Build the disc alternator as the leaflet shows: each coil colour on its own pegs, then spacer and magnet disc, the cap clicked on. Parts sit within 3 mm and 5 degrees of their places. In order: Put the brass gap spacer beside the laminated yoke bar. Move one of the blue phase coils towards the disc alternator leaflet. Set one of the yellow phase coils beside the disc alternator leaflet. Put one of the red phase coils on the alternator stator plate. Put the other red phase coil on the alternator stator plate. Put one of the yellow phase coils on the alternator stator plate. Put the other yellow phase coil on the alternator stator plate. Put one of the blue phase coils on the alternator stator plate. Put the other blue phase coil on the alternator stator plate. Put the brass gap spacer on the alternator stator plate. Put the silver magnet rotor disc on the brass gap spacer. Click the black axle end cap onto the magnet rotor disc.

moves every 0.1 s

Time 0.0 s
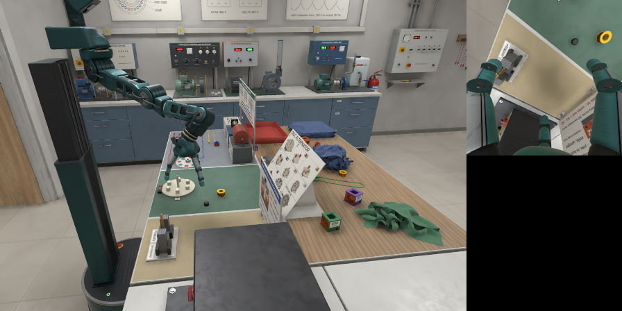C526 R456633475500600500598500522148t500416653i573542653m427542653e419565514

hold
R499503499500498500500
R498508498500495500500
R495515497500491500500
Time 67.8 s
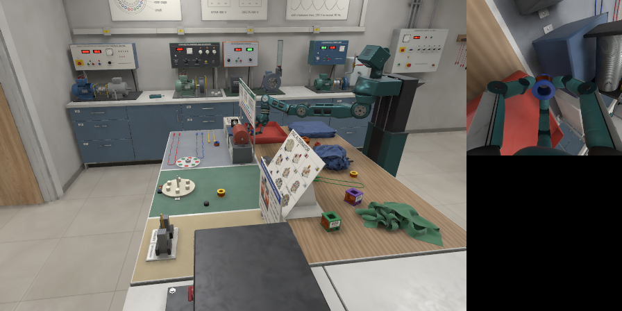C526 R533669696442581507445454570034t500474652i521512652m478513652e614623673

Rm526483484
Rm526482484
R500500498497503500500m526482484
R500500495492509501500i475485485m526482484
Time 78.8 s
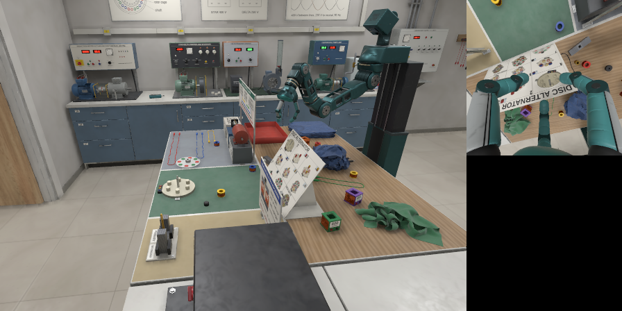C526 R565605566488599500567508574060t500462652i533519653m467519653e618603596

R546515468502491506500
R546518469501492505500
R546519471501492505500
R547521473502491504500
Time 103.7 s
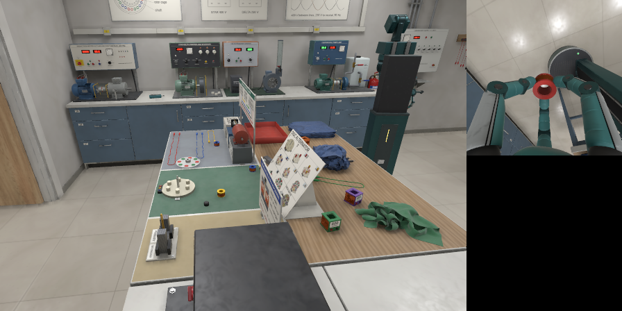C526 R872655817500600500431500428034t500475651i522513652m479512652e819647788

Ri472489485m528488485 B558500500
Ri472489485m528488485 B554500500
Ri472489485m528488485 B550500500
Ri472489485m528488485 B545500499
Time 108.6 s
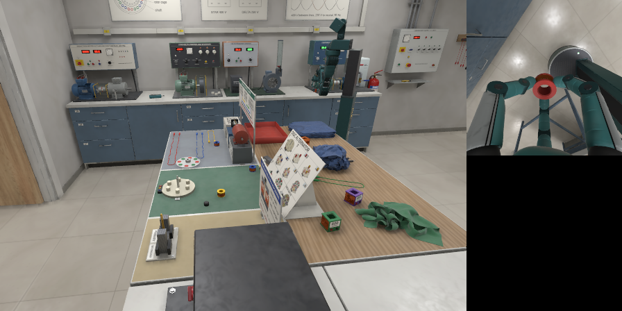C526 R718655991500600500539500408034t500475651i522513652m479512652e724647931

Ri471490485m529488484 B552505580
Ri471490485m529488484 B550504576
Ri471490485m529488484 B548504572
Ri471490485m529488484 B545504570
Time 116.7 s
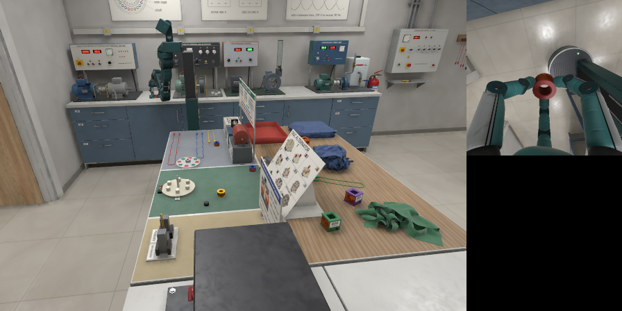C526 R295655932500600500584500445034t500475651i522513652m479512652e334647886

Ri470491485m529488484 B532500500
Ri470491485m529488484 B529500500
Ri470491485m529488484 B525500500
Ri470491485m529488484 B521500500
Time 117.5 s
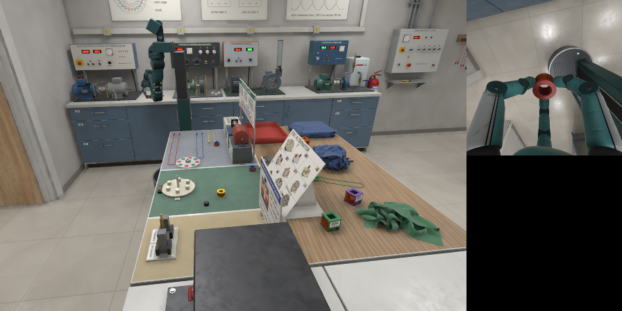C526 R278655930500600500584500445034t500475651i522513652m479512652e316647883

Ri470491485m529488484
Ri470491485m529488484
Ri470491485m529488484
Rt500517493i470491485m529488484
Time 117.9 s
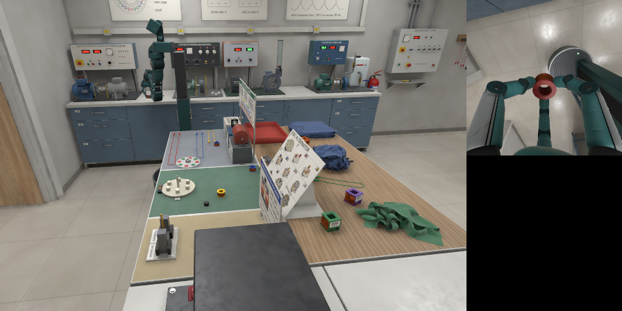C526 R278655930500600500584500445034t500475651i522513652m479512652e316647883

Ri470491485m529488484
Ri470491485m529488484
Ri470491485m529488484
Ri470491484m529488483
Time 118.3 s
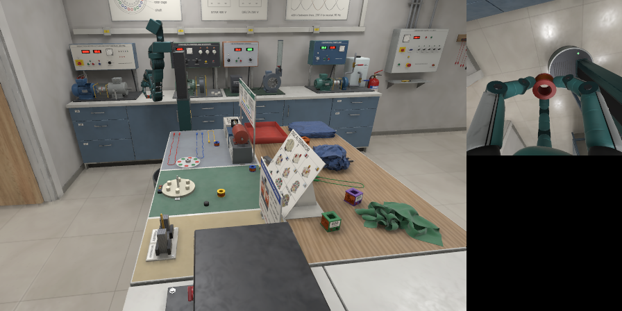C526 R278655930500600500584500445034t500474651i522513652m479512652e316647883

Ri470491484m529488483
Ri470491485m529488484
Ri470491485m529488484
Ri470491485m529488484 B502500502
Ri470491485m529488484 B506500508
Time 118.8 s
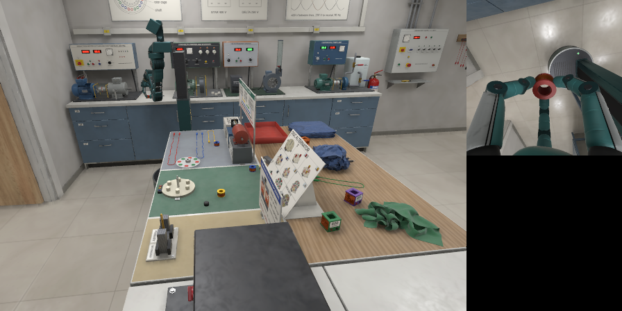C526 R277655930500600500584500445034t500474651i522513652m479512652e315647883

Ri470491485m529488484 B512500516
Ri470491485m529488484 B518500525
Ri470491485m529488484 B525501533
Ri470491485m529488484 B530501541
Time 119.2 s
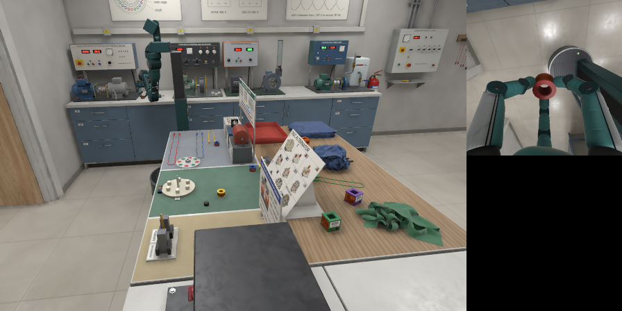C526 R264655922500600500588500452034t500474651i522513652m479512652e307647880

R498500498i470491485m529488484 B535502547
Ri470491485m529488484 B540502552
Ri470491485m529488484 B546502558
Ri470491485m529488484 B549503563
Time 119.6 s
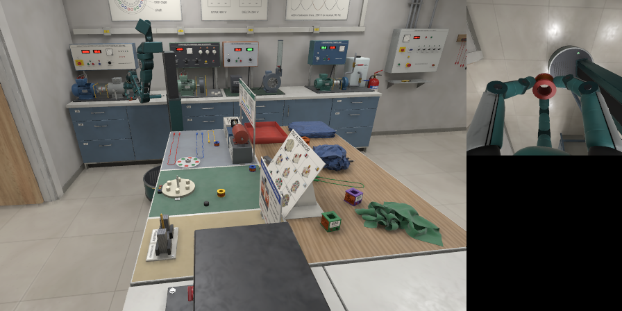C526 R238655904500600500594500466034t500474651i522513652m479512652e288647870

R498500499i470491485m529488484 B553504571
Ri470491485m529488484 B557504574
Ri470491485m529488484 B560504576
Ri470491485m529488484 B563505580
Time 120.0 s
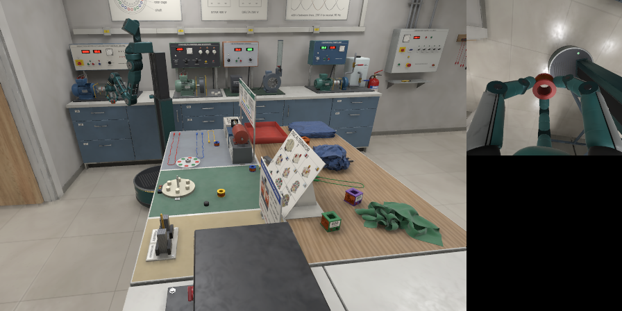C526 R207655873500600500599500487034t500474651i522513652m479512652e264647850

Ri470491485m529488484 B564505584
Ri470491485m529488484 B567505585
Ri470491485m529488484 B567505585
Ri470491485m529488484 B567506587
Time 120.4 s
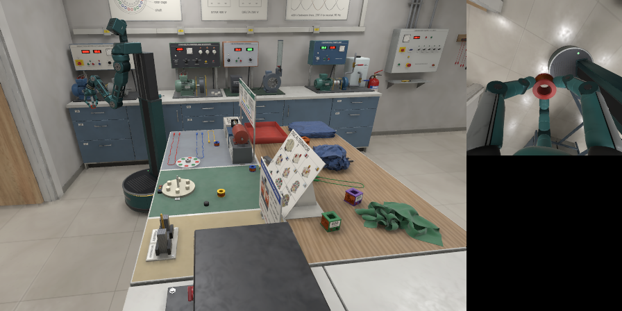C526 R180655829500600500599500512034t500474651i522513652m479512652e242647822

Ri470491485m529488484 B567506587
Ri470491485m529488484 B567506585
Ri470491485m529488484 B565505582
Ri470491485m529488484 B563505581
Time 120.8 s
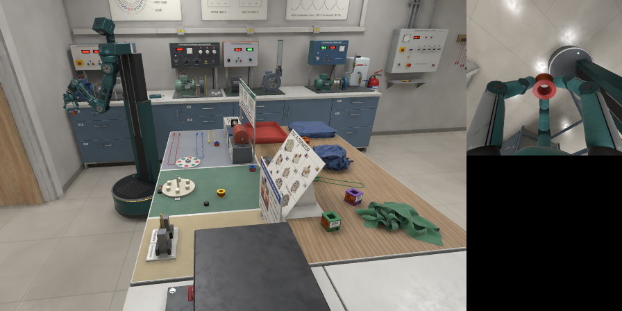C526 R166655780500600500593500537034t500474651i522513652m479512652e227647788

Ri470491485m529488484 B561505579
Ri470491485m529488484 B559505576
Ri470491485m529488484 B556505571
Ri470491485m529488484 B552504565
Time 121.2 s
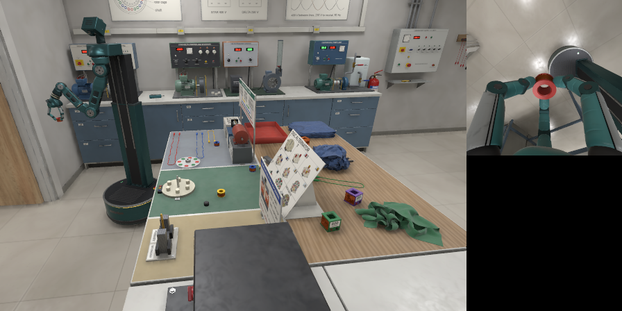C526 R164655735500600500583500556034t500474651i522513652m479512652e221647756

Ri470491485m529488484 B548504559
Ri470491485m529488484 B543503553
R501499502i470491485m529488484 B538503547
Ri470491485m529488484 B532502541
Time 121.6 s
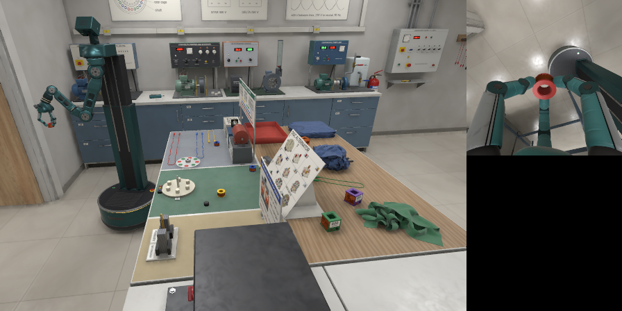C526 R168655703500600501573500569034t500474651i522513652m479512652e222647732

Ri470491485m529488484 B527502533
Ri470491485m529488484 B522502525
R500499502i470491485m529488484 B516501518
R499499502i470492485m529488484 B510501510
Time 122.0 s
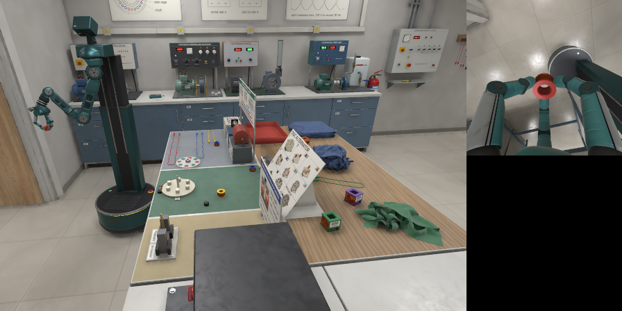C526 R172655688500600501568500574034t500474651i522513652m479512652e224647719

Ri470492485m529488484
Ri470492485m529488484 B504501504
Ri470492485m529488484 B508501509
Ri470492485m529488484 B515501514
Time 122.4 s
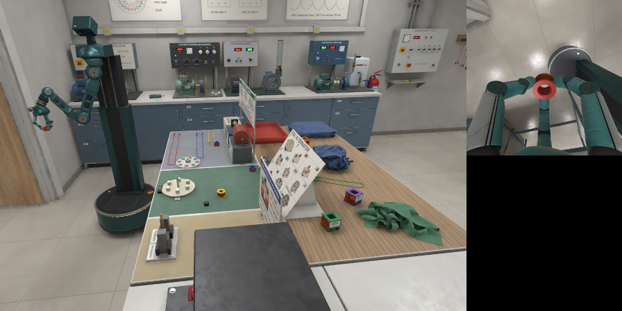C526 R173655685500600500566500575034t500474651i522513652m479512652e224647716

Ri470492485m529488484 B522501517
R501501496i470492485m529488484 B529501519
Ri470492485m529488484 B536501522
Ri470492485m529488484 B542501525
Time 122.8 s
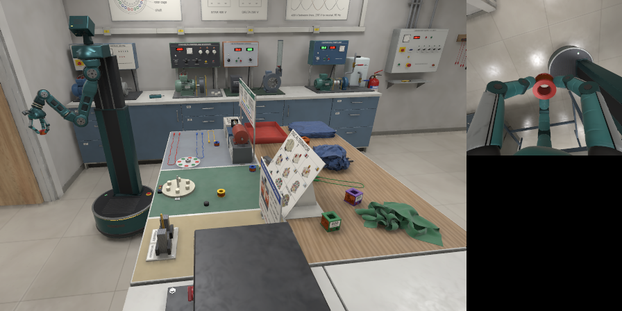C526 R178655666500600500560500580034t500474651i522513652m479512652e227647703

Ri470492485m529488484 B547502530
Ri470492485m529488484 B552502534
R501500498i470492485m529488484 B557502538
Ri470492485m529488484 B561502541
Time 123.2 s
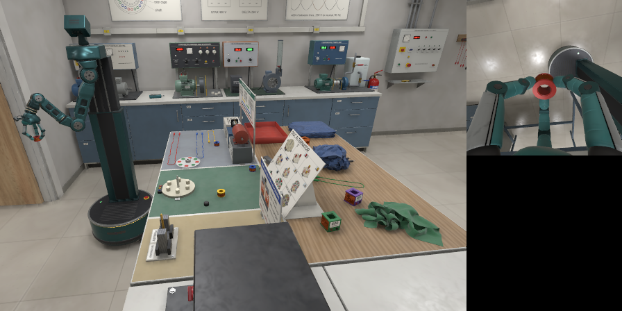C526 R190655635500600500550500587034t500474651i522513652m479512652e233647679

Ri470492485m529488484 B565502546
Ri470492485m529488484 B568502548
Ri470492485m529488484 B571503552
Ri470492485m529488484 B573503555
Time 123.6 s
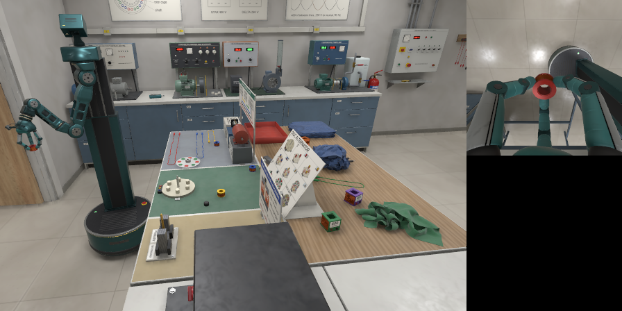C526 R210655597500600500536500593034t500474651i522513652m479512652e246647648

Ri470492485m529488484 B575503556
Ri470492485m529488484 B576503557
Ri470492485m529488484 B577503560
Ri470492485m529488484 B576504560
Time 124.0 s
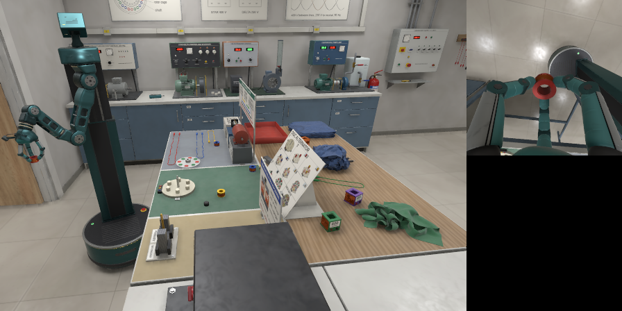C526 R238655559500600500520500598034t500474651i522513652m479512652e265647616

Ri470492485m529488484 B575504559
Ri470492485m529488484 B573504557
R501499501i470492485m529488484 B571503555
Ri470492485m529488484 B569503554
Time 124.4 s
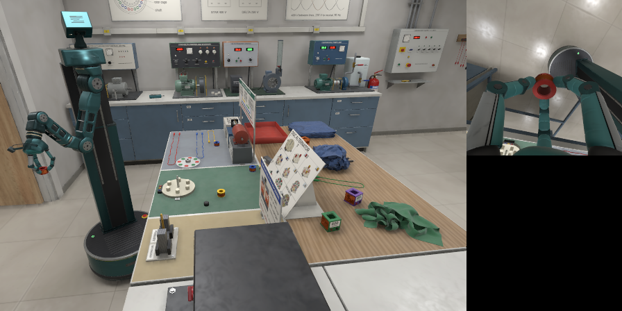C526 R272655529500600500504500600034t500474651i522513652m479512652e289647588

Ri470492485m529488484 B566503552
Ri470492485m529488484 B563503550
Ri470492485m529488484 B558503545
Ri470492485m529488484 B554502542
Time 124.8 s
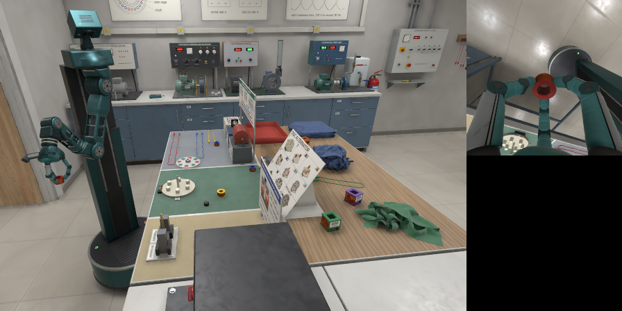C526 R304655507500600500489500599034t500474651i522513652m479512652e313647568

Ri470492485m529488484 B548502537
Ri470492485m529488484 B543502533
Ri470492485m529488484 B537501528
Ri470492485m529488484 B531501523
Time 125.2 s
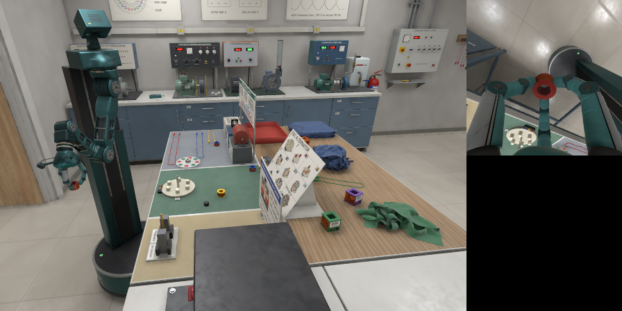C526 R327655495499600500480500598034t500474651i522513652m479512652e331647556

Ri470492485m529488484 B524501518
R498499501i470492485m529488484 B518501514
Ri470492485m529488484 B511501508
Ri470492485m529488484
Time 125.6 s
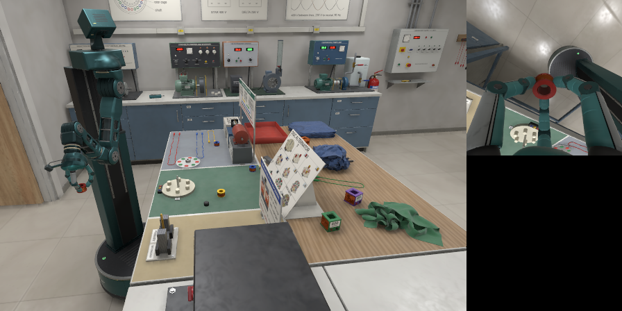C526 R336655491499600500477500597034t500474651i522513652m479512652e339647551

Ri470492485m529488484
Ri470492485m529488484
R499500501i470492485m529488484
Ri470492485m529488484
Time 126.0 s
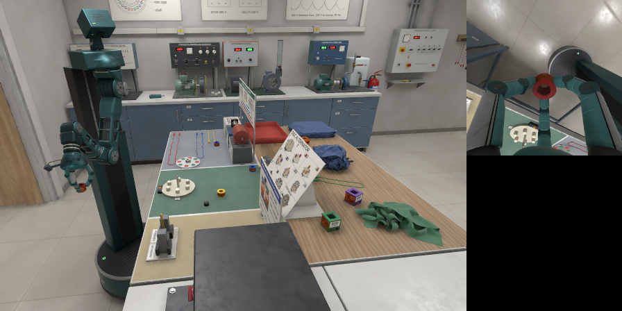C526 R335655492500600500477500597034t500474651i522513652m479512652e339647551

Ri470492485m529488484
Ri470492485m529488484
Ri470492485m529488484
Ri470492485m529488484
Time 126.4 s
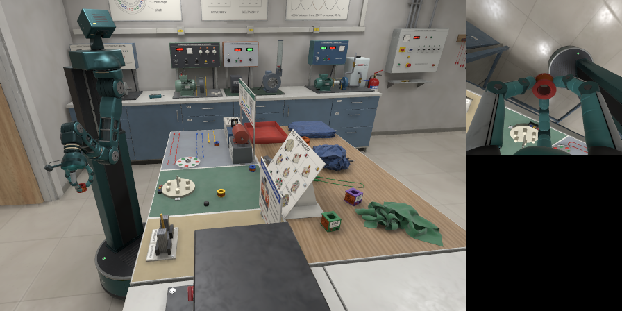C526 R335655492500600500477500597034t500474651i522513652m479512652e340647552

R500499500i470492485m529488484
Ri470492485m529488484
R504501502500498500500i470492485m529488484
R511504507500495500500i470492485m529488484
R520506513500490499500i470492485m529488484
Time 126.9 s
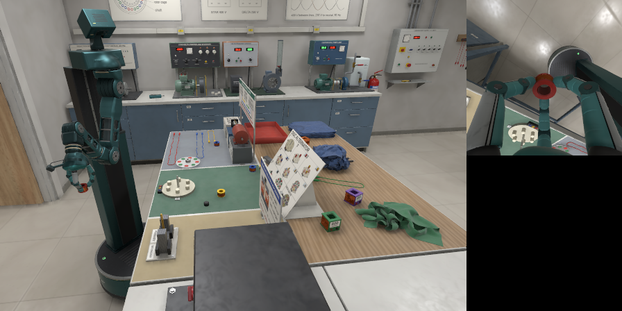C526 R337656493500600500474500596034t500474651i522513652m479512652e340648553

R528506517500486499500i470492485m529488484
R535507520500483499500i470492485m529488484
R540508523500481499500i470492485m529488484
R542507525501480499500i470492485m529488484
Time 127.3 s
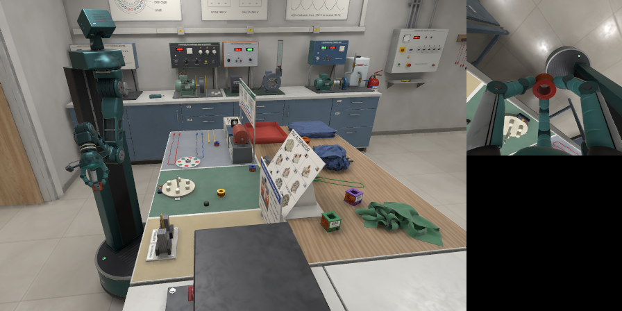C526 R351659501501600500452500588034t500474651i522513652m479512652e345651560

R542506525501480500500i470492485m529488484
R542506525500481500500i470492485m529488484
R542506526500480499500i470492485m529488484
R542505527500480499500i470492485m529488484
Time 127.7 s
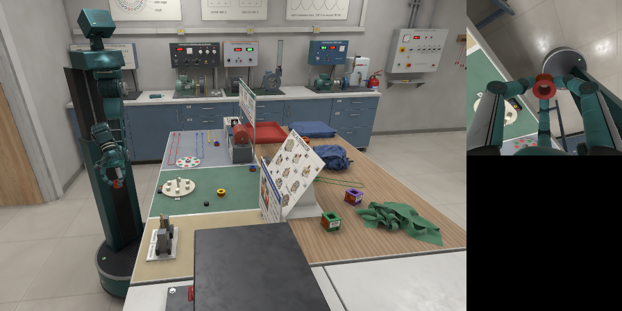C526 R368662512500600500429500571034t500474651i522513652m479512652e349653568

R541503528500480499500i471492485m529488484
R541503528500480499500i471492485m529488484
R540502528500480499500i470492485m529488484
R540501529500480500500i470492485m529488484
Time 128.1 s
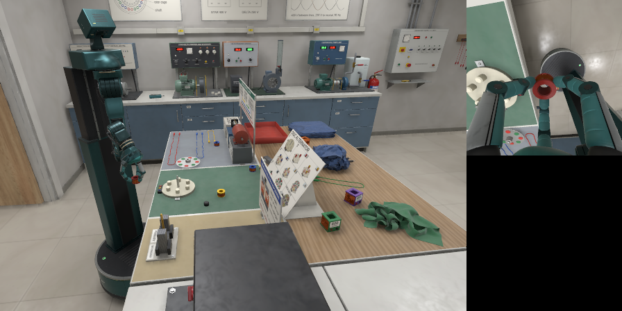C526 R385663524500600500412500547034t500474651i522513652m479512652e351653574

R540500530500481500500i470492485m529488484
R540500530501481500500i471492485m529488484
R540499530501480499500i471492485m529488484
R538500529500481499500i471492485m529488484
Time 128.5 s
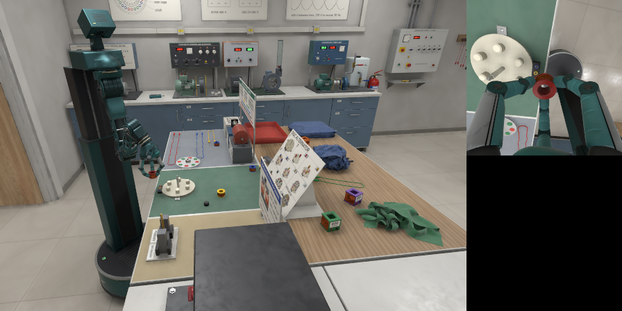C526 R402663536499600500402499520034t500474651i522513652m479512652e355653575

R534501528500482499500i470492485m529488484
R528502524501485499500i470492485m529488484
R521502518501488499500i471492485m529488484
R512501511500493500500i471492485m529488484
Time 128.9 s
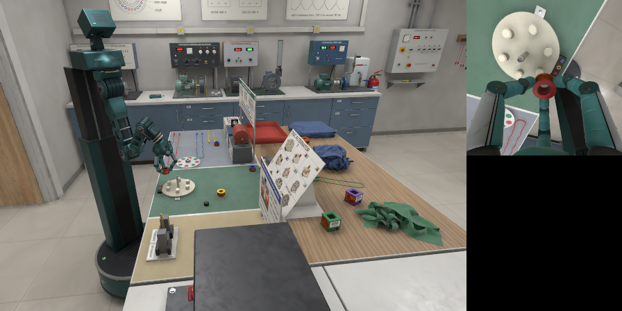C526 R413664547500600500400500498034t500474651i522513652m479512652e359653575

R505500505500497500500i471492485m529488484
Ri471492485m529488484
R500500499501500499500i471492485m529488484
Ri471492485m529488484
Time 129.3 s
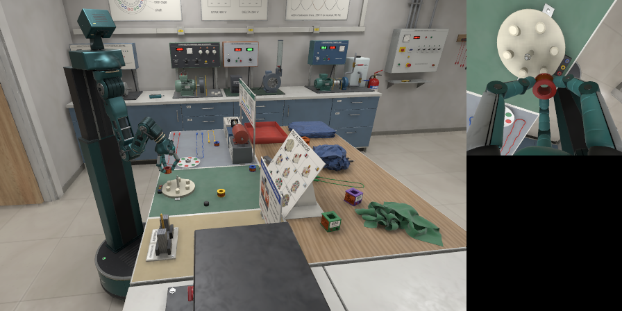C526 R415664548500600500400500495034t500474651i522513652m479512652e359653575

Ri471492485m529488484
Ri471492485m529488484
R500507501i471492485m529488484
R500521501i471492485m529488484
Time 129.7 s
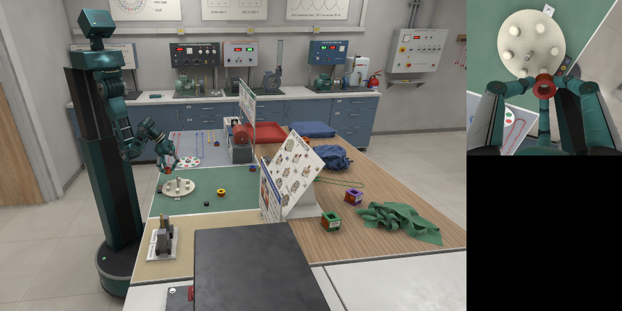C526 R415665548500600500400500495034t500474651i522513652m479512652e358653576

R500529501i471492485m529488484
R500527501i471492485m529488484
R500521501i471492485m529488484
R500515500i471492485m529488484
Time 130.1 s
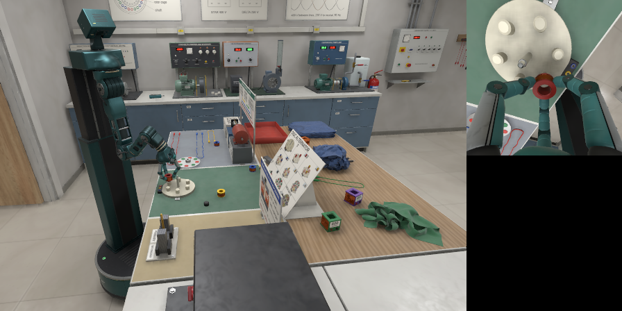C526 R415676548500600500400500495034t500474651i522513652m479512652e352654580

R500512500i471492485m529488484
R500511500i471492485m529488484
R499511500i471492485m528489485
R500510500t500517492i471492485m528488484
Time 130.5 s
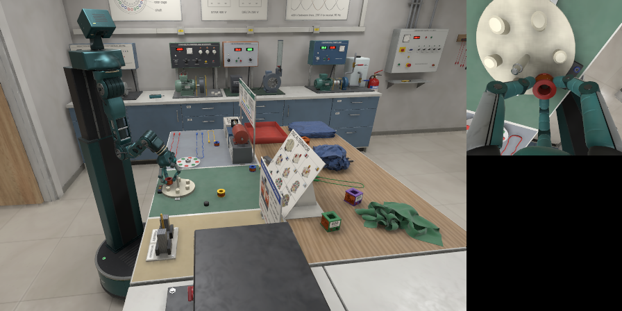C526 R415681548500600500400500495034t500474651i522513652m479512652e350654582

R501506500i471492485m529488484
R500503500i471492485m529488484
Ri471492485m528488484
Ri471492485m528489484
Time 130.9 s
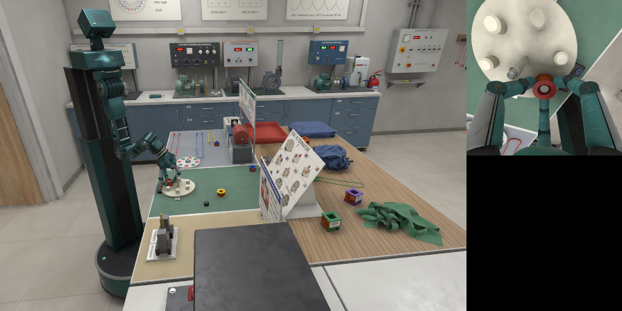C526 R415683548500600500400500495034t500475651i522513652m479512652e349654583

Ri471492485m529488484
Rt500509496i485495494m515494493
R500499500t500499500i499500500m501500500
R500498500i501500500m499500500
Rt500499500i501501500m499501500
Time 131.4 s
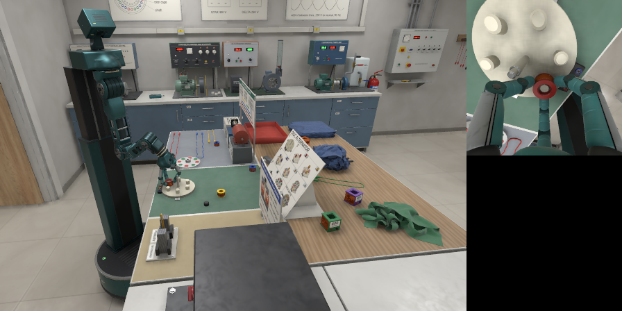C526 R415683548500600500400500495038t500473652i524514652m478513653e349654583

R501493500t500498500i501501500m499501500
R501485500t500497500i501501500m498501500
R502475498499500500500t500491501i507504500m490506500
R505465494498500499500t500491501i508504500
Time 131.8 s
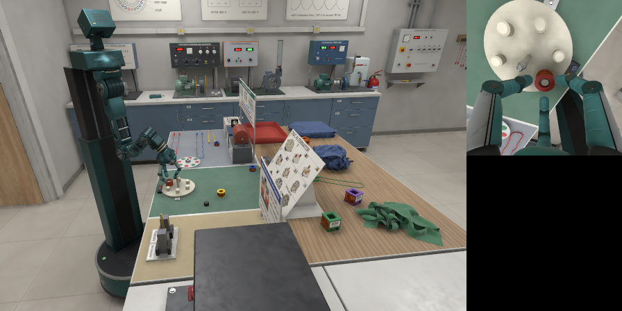C526 R415675548501600499400501495049t500467652i528516652m472516653e352654581

R511458488497499497500
R518455481496498495500
R522456476496498494500
R523458474496498494500
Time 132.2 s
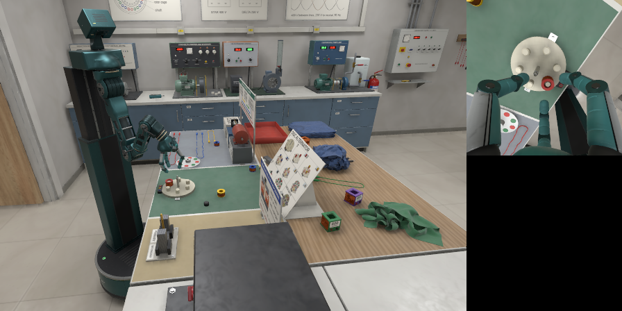C526 R423657540509599494401508493059t500462653i533519652m467519653e365651570

R523459472496499495500
R523459471496500495500
R523459471496501495500
R523460471496501495500
